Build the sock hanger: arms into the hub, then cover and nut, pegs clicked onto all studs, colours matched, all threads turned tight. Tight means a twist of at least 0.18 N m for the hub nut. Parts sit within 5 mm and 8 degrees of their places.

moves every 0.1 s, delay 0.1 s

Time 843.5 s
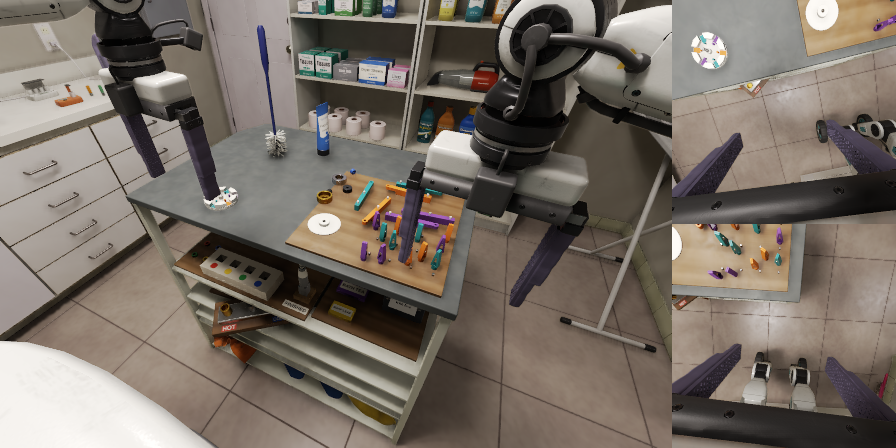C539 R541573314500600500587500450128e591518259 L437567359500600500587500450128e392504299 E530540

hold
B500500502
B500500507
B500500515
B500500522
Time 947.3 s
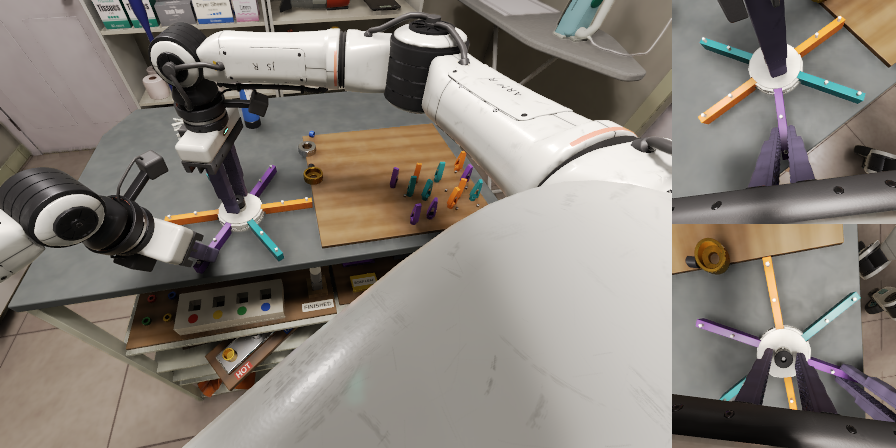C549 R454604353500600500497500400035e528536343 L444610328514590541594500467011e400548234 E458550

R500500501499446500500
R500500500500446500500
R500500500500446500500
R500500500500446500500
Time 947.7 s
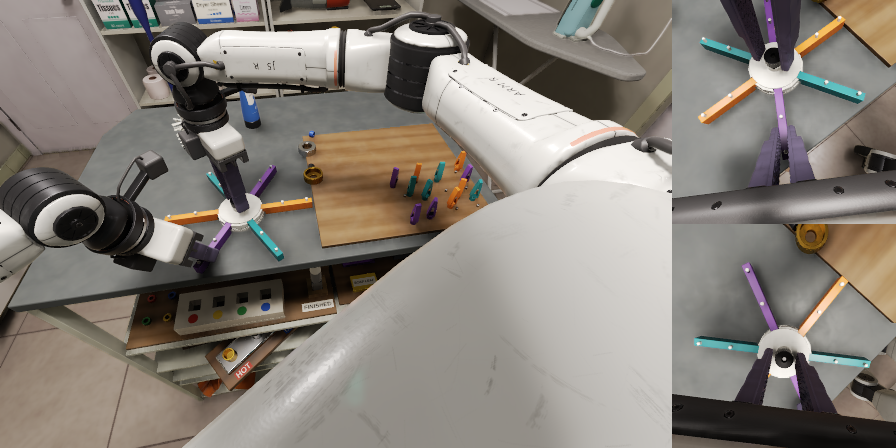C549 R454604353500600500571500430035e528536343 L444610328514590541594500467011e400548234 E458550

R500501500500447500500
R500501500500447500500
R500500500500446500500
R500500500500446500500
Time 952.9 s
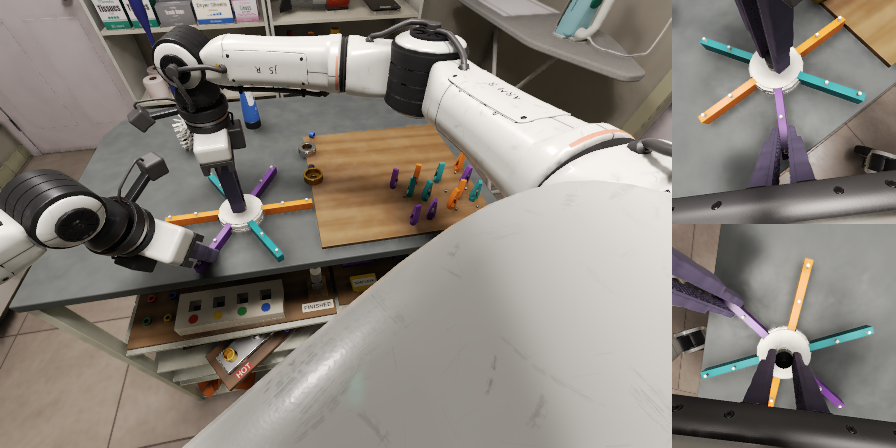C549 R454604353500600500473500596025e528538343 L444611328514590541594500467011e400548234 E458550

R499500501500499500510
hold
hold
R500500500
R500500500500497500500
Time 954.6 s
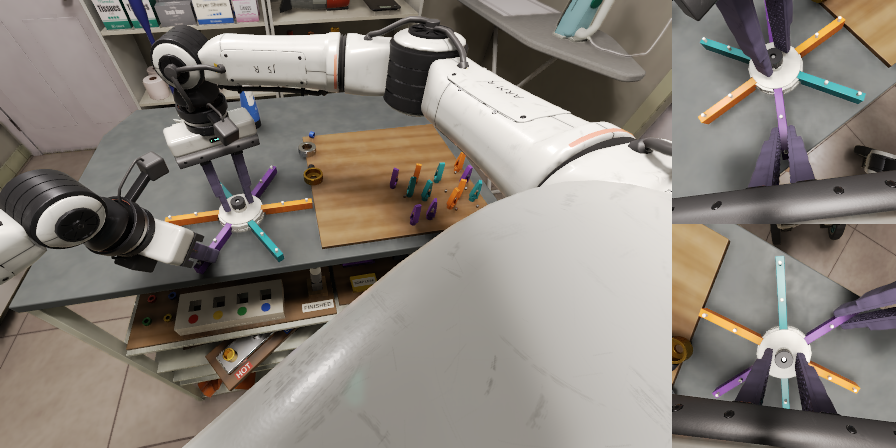C549 R454605353500600500418500442035e528537343 L444611328514590541594500467011e400548234 E458550

R500500500500447500500
R500500500499446500500
R500500500499446500500
R500500500500446500500
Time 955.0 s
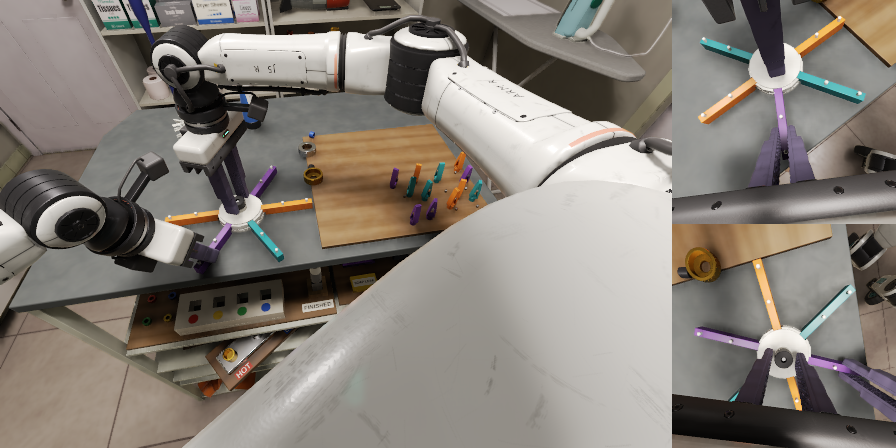C549 R454604353500600500487500401035e528537343 L444611328514590541594500467011e400548234 E458550

R500500500500446500500
R500501501500447500500
R500501500500447500500
R500500500500446500500
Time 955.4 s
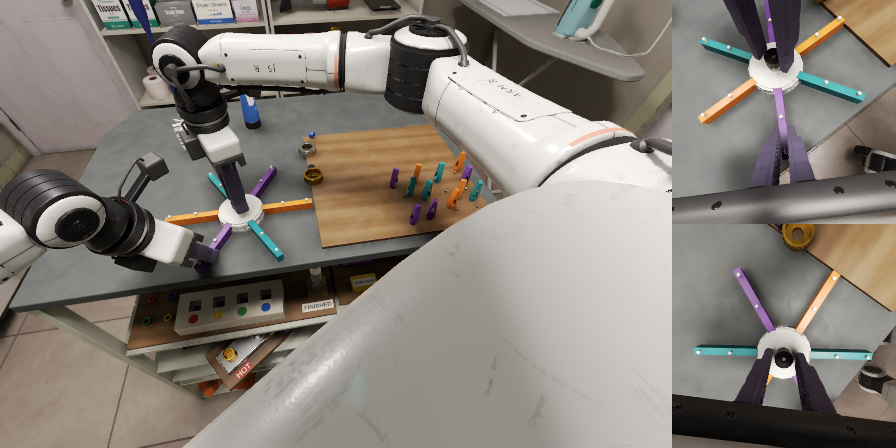C549 R454605353500600500563500423035e528536343 L444611328514590541594500467011e400548234 E458550

R500500500500446500500
R500500500500446500500
R500500500500446500500
R500500500500446500500
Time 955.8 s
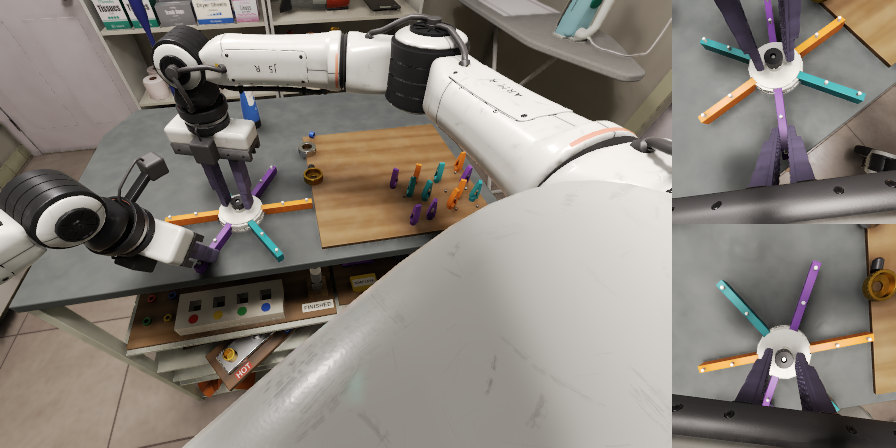C549 R454605353500600500600500494035e528536343 L444611328514590541594500467011e400548234 E458550

R500500500500447500500
R500500500500447499500
R500500501500451499500
R500500500500458500500
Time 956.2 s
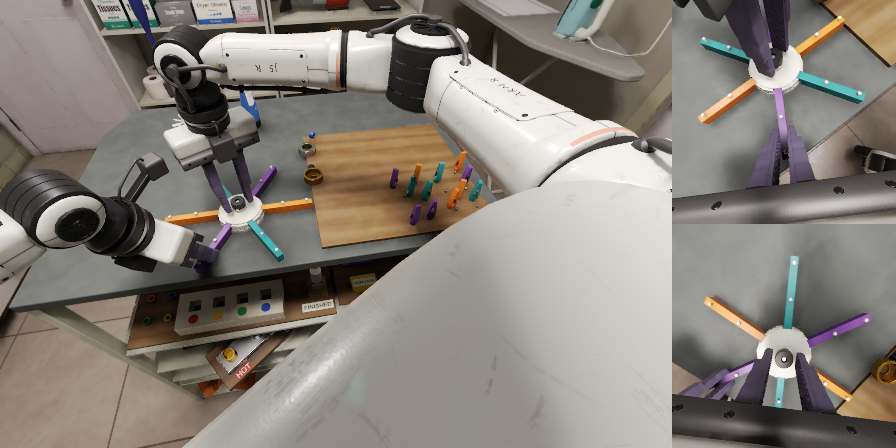C549 R454604353500600500573500569035e528536343 L444611328514590541594500467011e400548234 E458550

R500500500500475500500
hold
R500501500500499500500
R500501500500500500465
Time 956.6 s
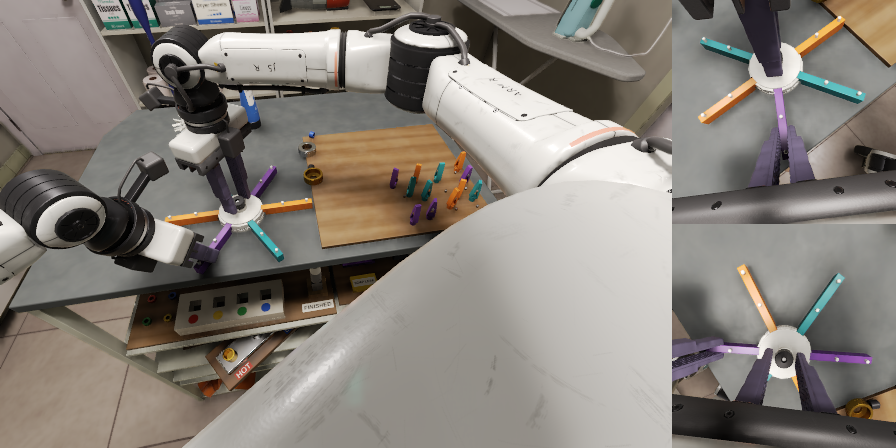C549 R454604353500600500540500592035e528536343 L444611328514590541594500467011e400548234 E458550

hold
hold
hold
hold
hold
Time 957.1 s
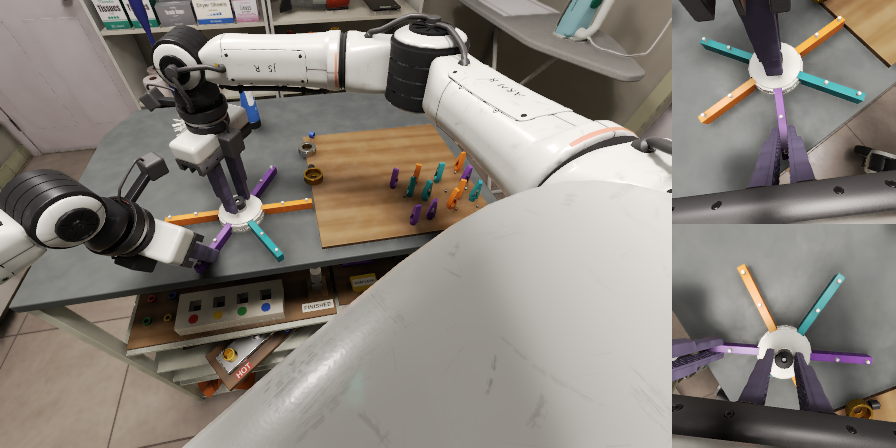C549 R454605353500600500540500592026e528536343 L444611328514590541594500467011e400548234 E458550

R500500500500503500500
R500500500500518500500
R500500500500535500500e501498500
R500500501500546500500
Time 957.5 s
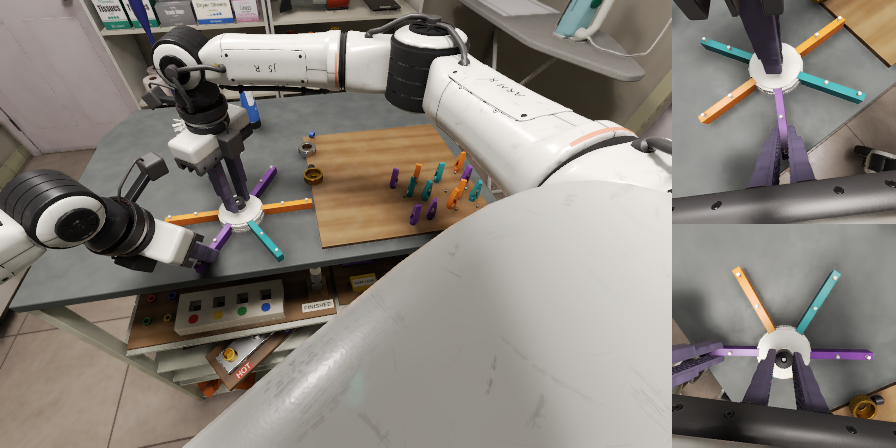C549 R454605353500600500550500586025e528536343 L444611328514590541594500467011e400548234 E458550

R500500501500552500500
R499500500500554500500
R499500500500554500500
R500500500500554500500
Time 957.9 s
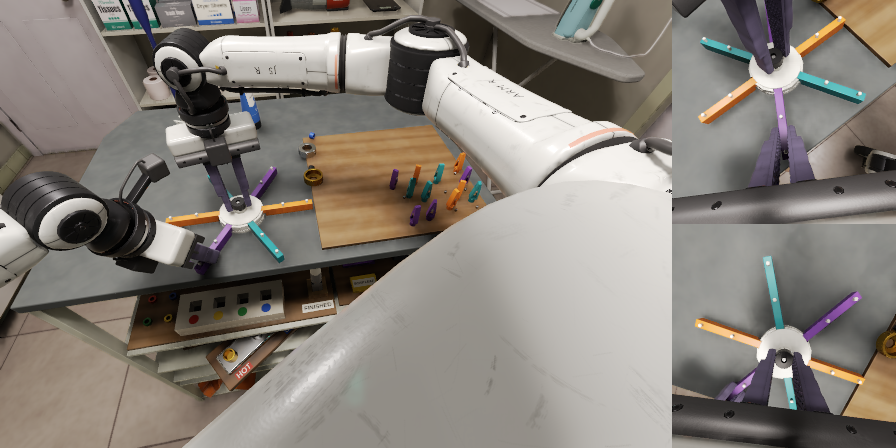C549 R454605353500600500596500528025e528537343 L444612328514590541594500467011e400549234 E458550

R500500500500554500500
R500500500500553500500e500497501
R500500500500553500500
R500500500500554500500
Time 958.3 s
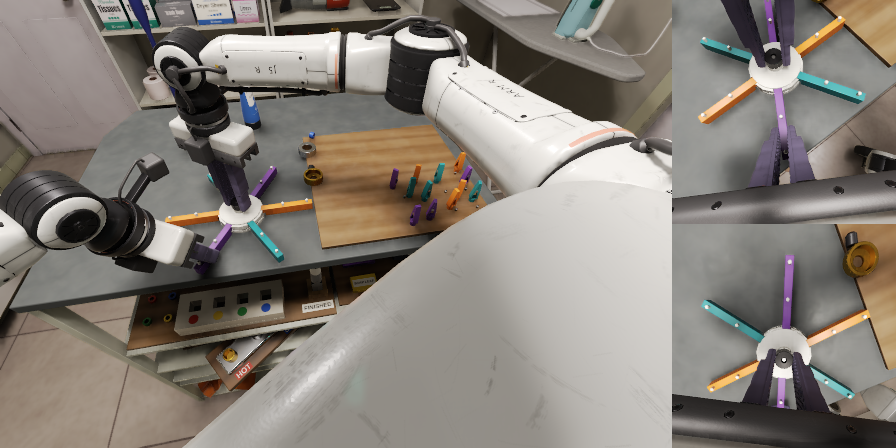C549 R454604353500600500586500449025e528535343 L444610328514590541594500467011e399548234 E458550

R500500501500554500500
R500500500500554500500
R500500500500554500500
R500500500500554500500
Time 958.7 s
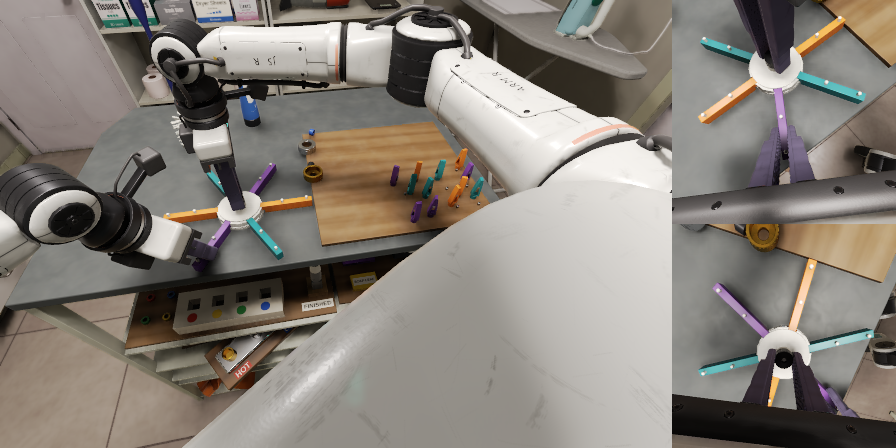C549 R454603353500600500521500402025e528534343 L444609328514590541594500467011e399547234 E458550

R499500500500554500500
R499500500500554500500
R499500500500554500500
R500500500500554500500
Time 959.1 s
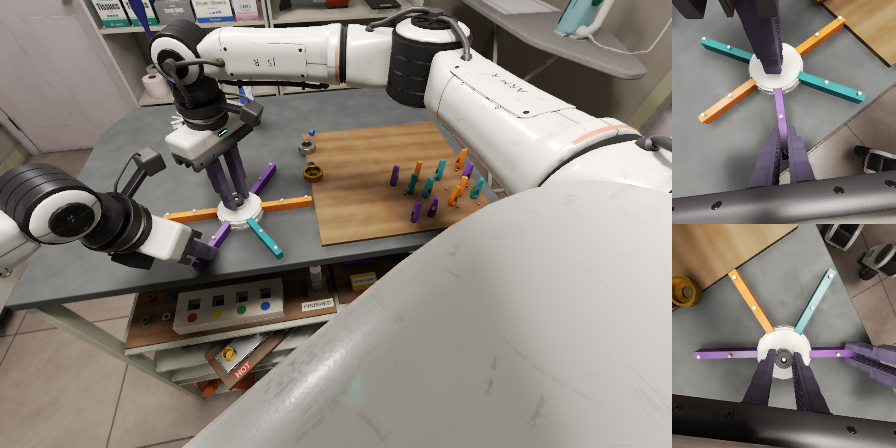C549 R454603353500600500442500418025e528535343 L444609328514590541594500467011e399547234 E458550

R500500500500554500500
R500500500500554500500
R500500500500553500500
R500500500500553500500
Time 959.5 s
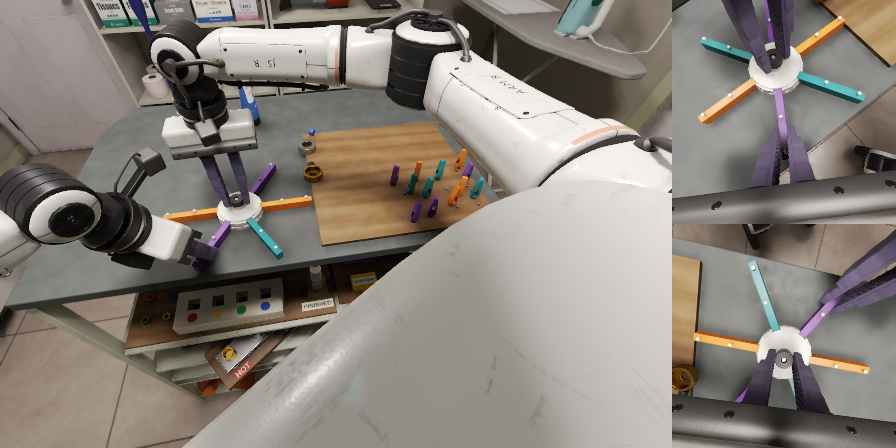C549 R454603353500600500401500487025e528535343 L444609328514590541594500467011e399547234 E458550

R500500500500554500500
R500500500500554500500
R500500501500553500500
R500500501500549500500
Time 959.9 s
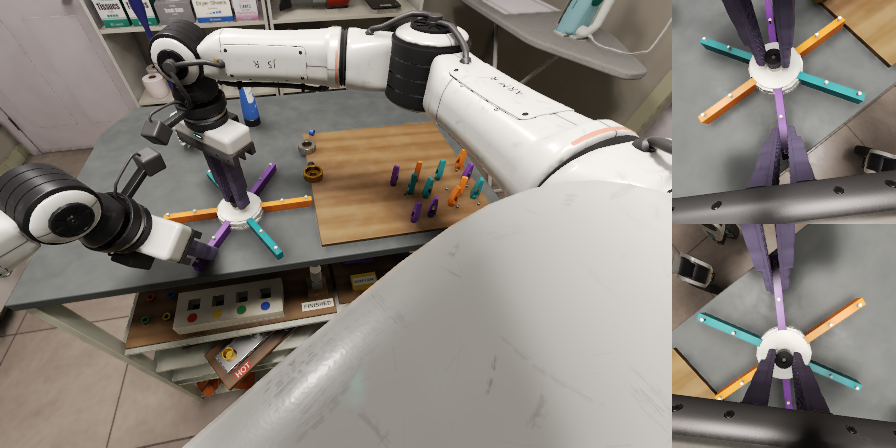C549 R454603353500600500423500563025e528536343 L444609328514590541594500467011e399547234 E458550

R500500500500543500500
R500500500500526500500
hold
hold
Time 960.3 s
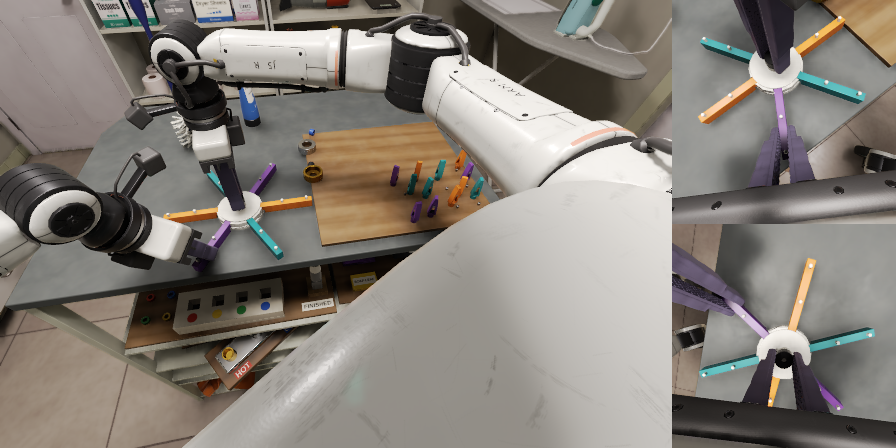C549 R454603353500600500472500596025e528536343 L444609328514590541594500467011e399547234 E458550

hold
R500500500500500500510
hold
hold
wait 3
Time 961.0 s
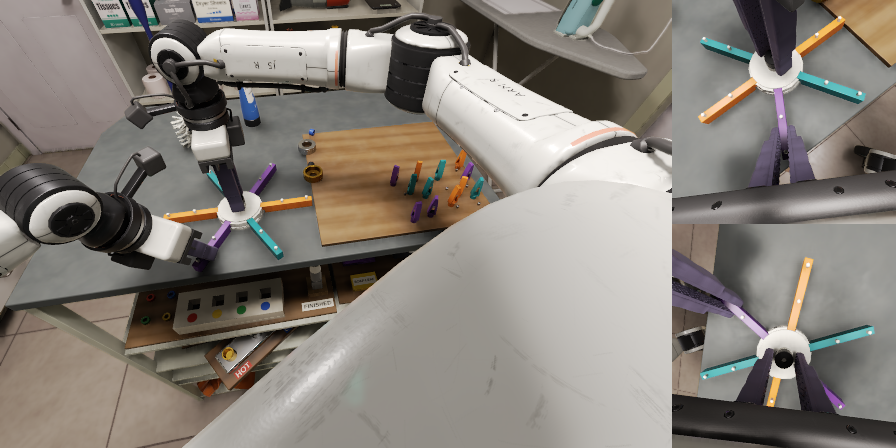C549 R454603353500600500473500596035e528536343 L444609328514590541594500467011e399547234 E458550

R500500500500490500500
R500500500500473500500
R500500501500458500500
R500500501500450500500
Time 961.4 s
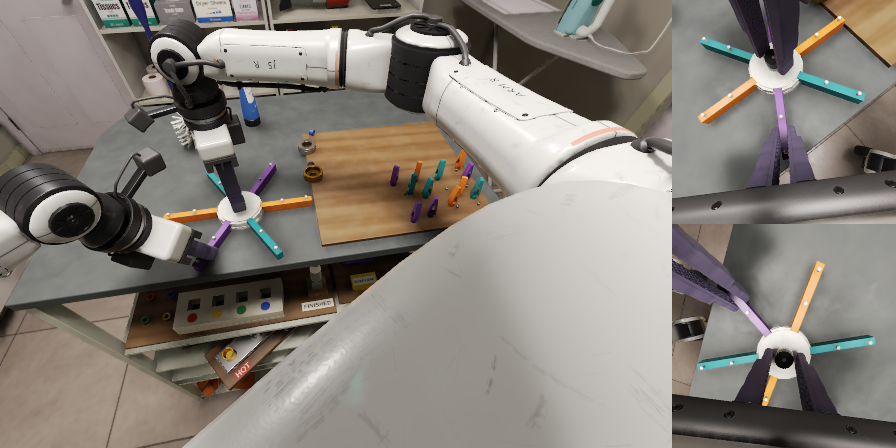C549 R454603353500600500455500589035e528536343 L444609328514590541594500467011e399547234 E458550

R499500500500448500500
R499500500500447500500
R500500500500446500500
R500500500500446500500
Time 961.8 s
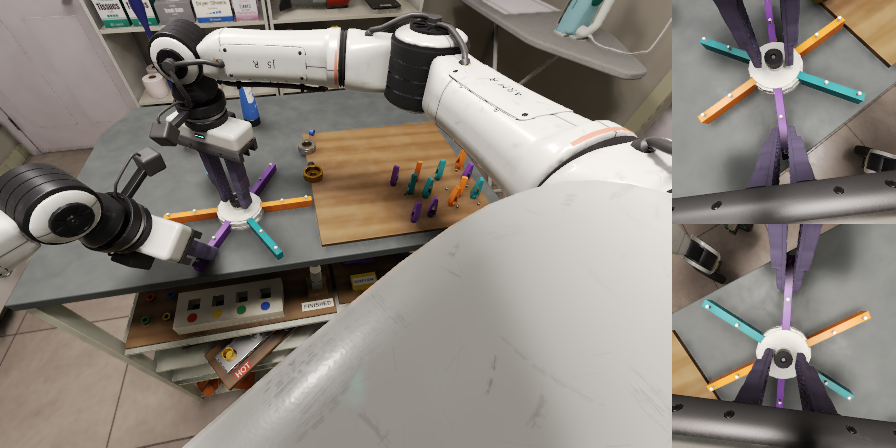C549 R454603353500600500405500531035e528536343 L444609328514590541594500467011e399547234 E458550

R500500500500446500500
R500500500500446500500
R500500500500446500500
R500500501500446500500
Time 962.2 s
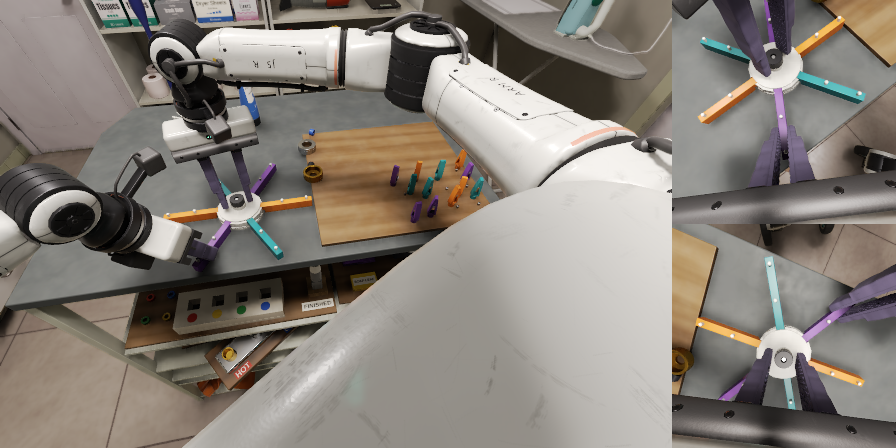C549 R454603353500600500413500451035e528536343 L444609328514590541594500467011e399547234 E458550

R500500500500446500500
R500500500500447500500
R500500500500447500500
R500500500499446500500
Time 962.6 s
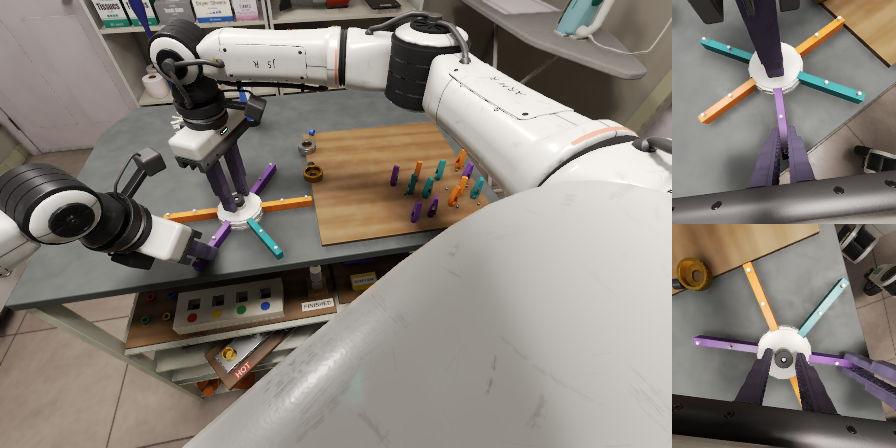C549 R454603353500600500476500403035e528536343 L444609328514590541594500467011e399547234 E458550

R500500500499446500500
R499500500500446500500
R499501500500446500500
R500501500500446500500
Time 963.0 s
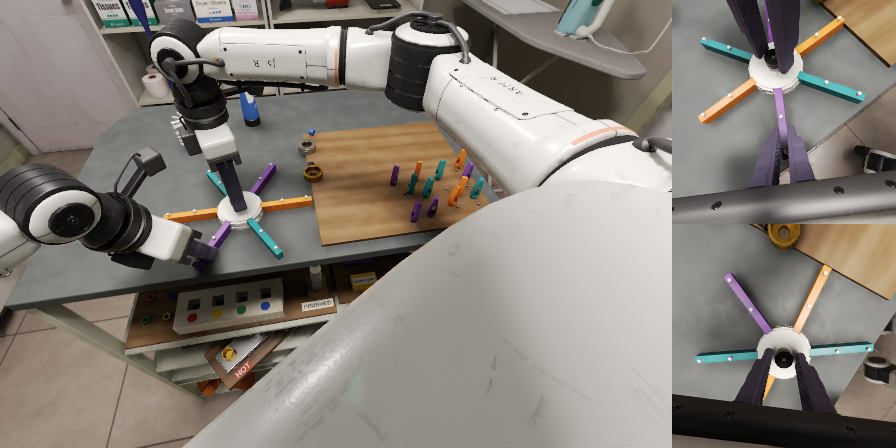C549 R454603353500600500555500417035e528536343 L444609328514590541594500467011e399547234 E458550

R500500501500446500500
R500500501500446500500
R500500500500447500500
R500500500500447500500
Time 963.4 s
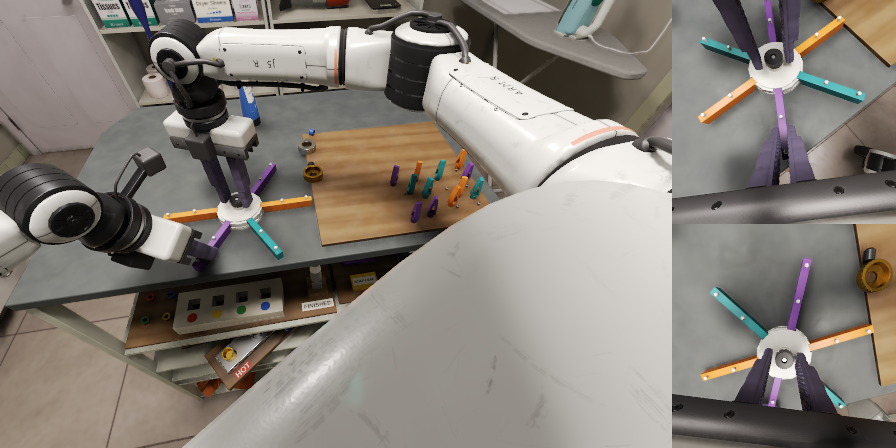C549 R454603353500600500599500484035e528536343 L444609328514590541594500467011e399547234 E458550

R500500500500446500500
R500500500500446500500
R500500500500449500500
R500500500500453500500
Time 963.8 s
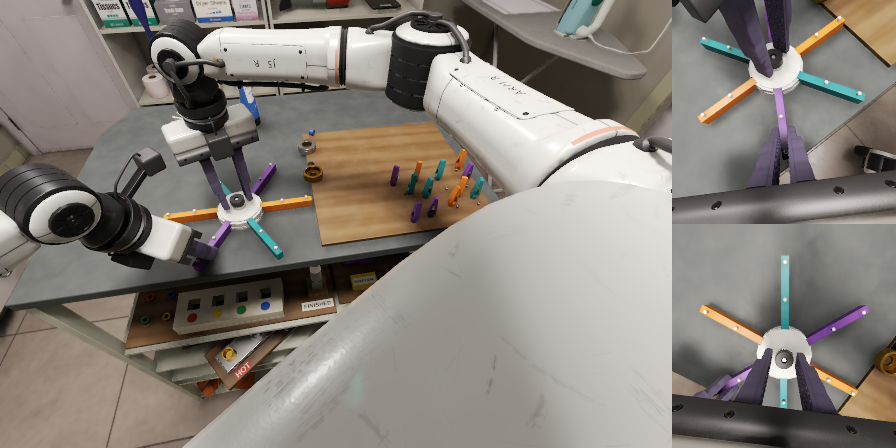C549 R454603353500600500579500561035e528535343 L444609328514590541594500467011e399547234 E458550

R500500500500466500500
R500500500500484500500
hold
hold
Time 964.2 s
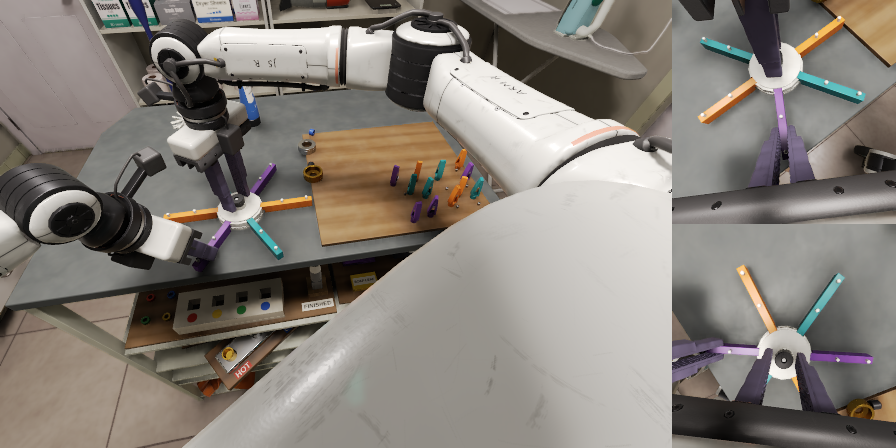C549 R454603353500600500540500592035e528535343 L444609328514590541594500467011e399547234 E458550

R500500500500501500465
hold
hold
hold
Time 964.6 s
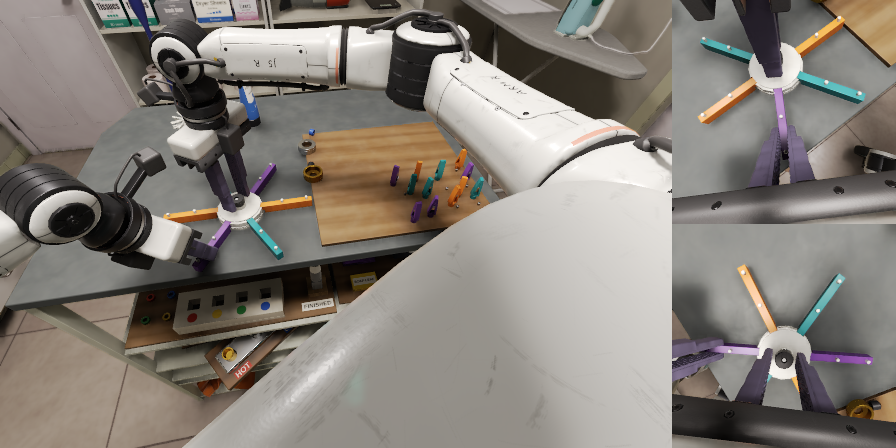C549 R454603353500600500540500592035e528535343 L444609328514590541594500467011e399547234 E458550

hold
hold
R500501501500509499500e499495500
R500501501500526499500
